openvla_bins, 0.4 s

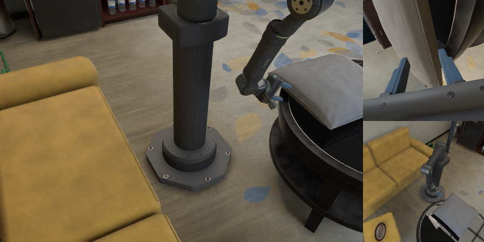R 429 -119 1342, 82 10 57, -42 77 48, 53. Camera 1381, 1 -73 -68

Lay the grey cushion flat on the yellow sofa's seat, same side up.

139 128 134 128 128 128 122
